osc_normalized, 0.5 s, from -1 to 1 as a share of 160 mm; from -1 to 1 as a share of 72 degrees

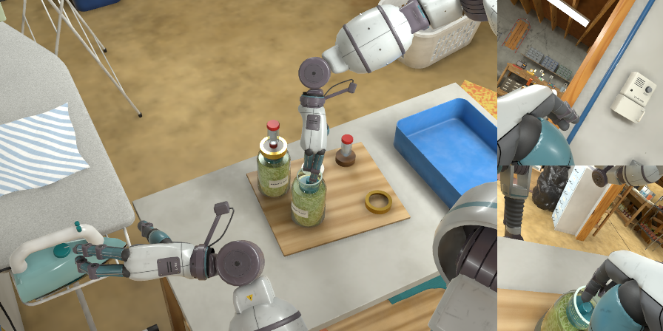R 596 -118 180, 0 0 -100, -50 87 0, 51, tips 22 10 153, 21 107 155, 8 54 93. L 628 502 474, 95 0 -31, -10 -95 -31, 119, tips 21 14 152, 30 -130 154, 6 -130 154. Base. Camera -82 897 1481, 46 -51 -73, -77 -64 -4

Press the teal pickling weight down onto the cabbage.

[-0.002, -0.001, -0.003, 0.000, 0.000, 0.000, 0.16, 0.000, 0.000, 0.000, 0.000, 0.000, 0.000, 0.000, 0.000, 0.000, 0.000, 0.000, 0.000, 0.000, 0.000, 0.000, -1.00, 0.000, 0.000, 0.000, 0.000, 0.000, 0.000, 0.000, 0.000, 0.000, 0.000, 0.000, 0.000]
